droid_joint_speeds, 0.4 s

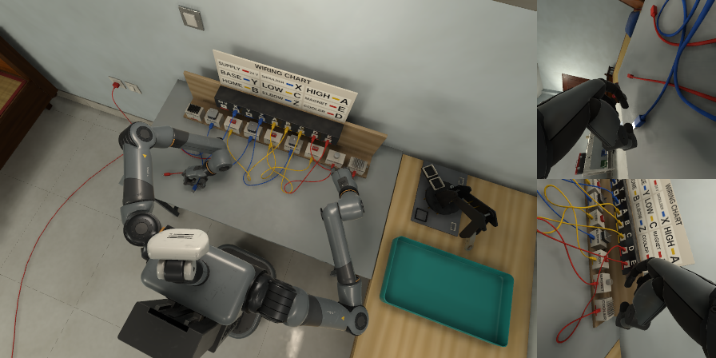R joints 4 58 -4 130 45 -60 -17, 569 -297 1005, 48 -26 -84, 65 74 14, 16, tips 18 23 107, 26 69 109, 6 44 75, -13 40 67. L joints 90 56 -123 96 -82 98 -41, 348 291 834, -55 6 -83, 12 -98 -15, 16, tips 17 -23 107, 26 -69 109, 6 -44 75, -13 -40 67. Torso joints 645. Base. Camera 95 -193 2108, 31 14 -94, 41 -91 0

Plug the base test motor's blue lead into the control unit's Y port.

[0.00, 0.00, 0.00, 0.00, 0.00, 0.00, 0.00, 0.83, 0.000, 0.000, 0.000, 0.000, 0.000, 0.000, 0.000, 0.000, 0.000, 0.000, 0.000, 0.000, -0.09, -0.06, 0.00, -0.07, -0.01, -0.05, 0.02, 0.83, 0.000, 0.000, 0.000, 0.000, 0.000, 0.000, 0.000, 0.000, 0.000, 0.000, 0.000, 0.000, 0.000, 0.000, 0.000, 0.000]
